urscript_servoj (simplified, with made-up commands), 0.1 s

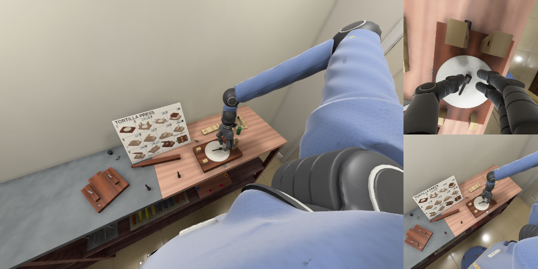R joints 112 65 -143 125 -58 -10 -41, 521 -442 970, -1 0 -100, -100 -7 1, 23, tips 0 -23 177, 15 22 178, -15 22 178. Torso joints 889. Base. Head -30 49. Camera 124 -47 1701, 57 -32 -76, -50 -87 0
servoj([1.9588, 1.1311, -2.5024, 2.1813, -1.0076, -0.1716, -0.7232])
rq_move(217)
set_thumb([0.000, -0.023, 0.177])
set_index([0.015, 0.022, 0.178])
set_middle([-0.015, 0.022, 0.178])
set_torso([0.889])
set_base([0.000, 0.000, 0.0000])
set_head([-0.5204, 0.8503])

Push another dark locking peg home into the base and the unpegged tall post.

servoj([1.9131, 1.1278, -2.4718, 2.1687, -1.0030, -0.1932, -0.7614])
set_thumb([0.000, -0.024, 0.178])
set_middle([-0.015, 0.021, 0.178])
set_torso([0.890])
